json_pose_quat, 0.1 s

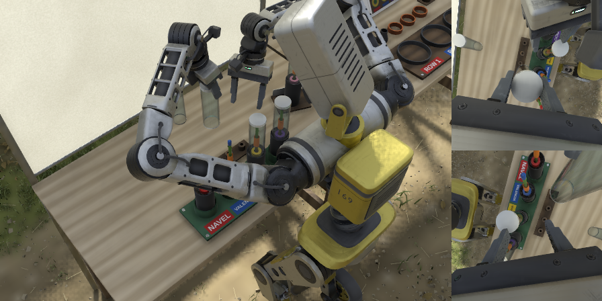R 308 67 297, -16 29 -94, 87 50 0, 64. L 349 157 373, 1 -30 -95, -100 0 -1, 46. Base. Camera -386 707 1261, 49 -39 -78, -65 -76 -3
{"right": {"position": [0.308, 0.067, 0.297], "rotation": [0.145, -0.494, -0.853, -0.085], "gripper": 0.064}, "left": {"position": [0.349, 0.157, 0.373], "rotation": [0.104, 0.699, -0.700, 0.108], "gripper": 0.046}, "base": [0.000, 0.000, 0.000]}

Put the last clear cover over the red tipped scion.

{"right": {"position": [0.354, 0.066, 0.301], "rotation": [0.151, -0.555, -0.812, -0.104]}, "left": {"position": [0.309, 0.170, 0.393], "rotation": [0.105, 0.699, -0.699, 0.106], "gripper": 0.043}}
